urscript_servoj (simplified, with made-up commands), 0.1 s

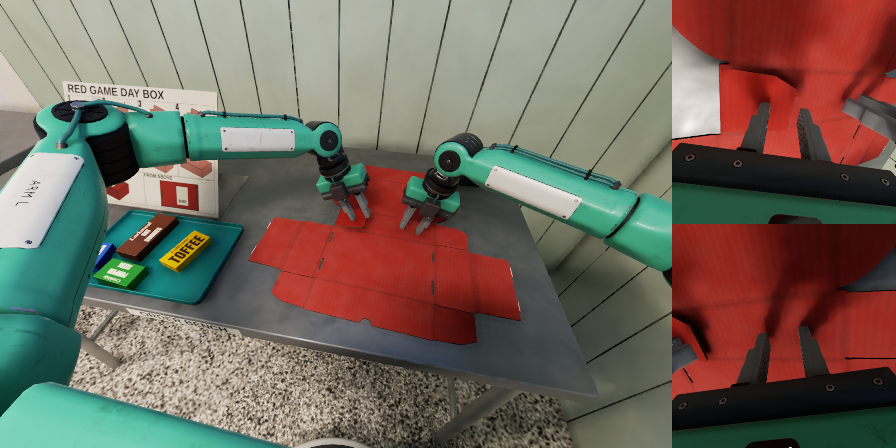R joints 83 28 -86 87 90 -78 61, 648 -63 20, 2 24 -97, -5 -97 -24, 31. L joints 97 31 -107 85 117 -58 42, 653 68 32, -3 -44 -90, -5 -89 44, 30. Torso joints 484. Base. Head 12 44. Camera 135 17 498, 70 15 -70, 21 -98 0
right: servoj([1.4547, 0.4828, -1.5022, 1.5108, 1.5758, -1.3615, 1.0609])
right: rq_move(183)
left: servoj([1.6898, 0.5343, -1.8658, 1.4882, 2.0398, -1.0115, 0.7381])
left: rq_move(185)
set_torso([0.484])
set_base([0.000, 0.000, 0.0000])
set_head([0.2079, 0.7676])

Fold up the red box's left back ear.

right: servoj([1.4421, 0.4820, -1.5024, 1.5080, 1.5757, -1.3469, 1.0561])
left: servoj([1.6836, 0.5277, -1.8796, 1.4810, 2.0464, -0.9942, 0.7275])
set_head([0.2091, 0.7674])
